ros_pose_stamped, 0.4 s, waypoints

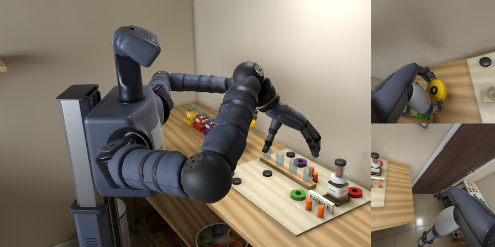R 486 -149 390, 0 0 -100, 100 0 0, 96, tips 15 -12 123, 21 106 124, 4 106 125, -13 107 122, -28 104 102. L 406 584 157, 1 0 -100, -49 -87 0, 47, tips 15 -14 124, 24 -76 125, 7 -76 125, -10 -42 56, -22 -42 51. Base. Camera 360 -1087 857, -13 91 -39, 99 12 -5
right_pose: {position: {x: 0.4865, y: -0.1487, z: 0.3896}, orientation: {x: -0.707, y: -0.707, z: 0.000, w: 0.001}}
right_gripper: {position: 0.0960}
right_thumb: {thumb_x: 0.0149, thumb_y: -0.0120, thumb_z: 0.1231}
right_index: {index_x: 0.0211, index_y: 0.1056, index_z: 0.1242}
right_middle: {middle_x: 0.0040, middle_y: 0.1063, middle_z: 0.1253}
right_ring: {ring_x: -0.0125, ring_y: 0.1067, ring_z: 0.1216}
right_little: {little_x: -0.0281, little_y: 0.1044, little_z: 0.1022}
left_pose: {position: {x: 0.4056, y: 0.5840, z: 0.1575}, orientation: {x: -0.967, y: 0.253, z: -0.004, w: 0.000}}
left_gripper: {position: 0.0473}
left_thumb: {thumb_x: 0.0152, thumb_y: -0.0141, thumb_z: 0.1242}
left_index: {index_x: 0.0238, index_y: -0.0762, index_z: 0.1251}
left_middle: {middle_x: 0.0065, middle_y: -0.0765, middle_z: 0.1250}
left_ring: {ring_x: -0.0101, ring_y: -0.0425, ring_z: 0.0561}
left_little: {little_x: -0.0220, little_y: -0.0416, little_z: 0.0507}
base: {forward: 0.0000, left: 0.0000, turn_left: 0.000}

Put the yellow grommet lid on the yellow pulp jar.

right_pose: {position: {x: 0.4863, y: -0.1485, z: 0.3899}, orientation: {x: -0.707, y: -0.707, z: 0.000, w: 0.000}}
left_pose: {position: {x: 0.3050, y: 0.6828, z: 0.1757}, orientation: {x: -1.000, y: 0.031, z: 0.001, w: 0.001}}
left_gripper: {position: 0.0325}
left_thumb: {thumb_x: 0.0173, thumb_y: -0.0433, thumb_z: 0.1173}
left_index: {index_x: 0.0220, index_y: -0.0608, index_z: 0.1221}
left_middle: {middle_x: 0.0062, middle_y: -0.0611, middle_z: 0.1208}
left_ring: {ring_x: -0.0105, ring_y: -0.0420, ring_z: 0.0567}
left_little: {little_x: -0.0213, little_y: -0.0418, little_z: 0.0514}
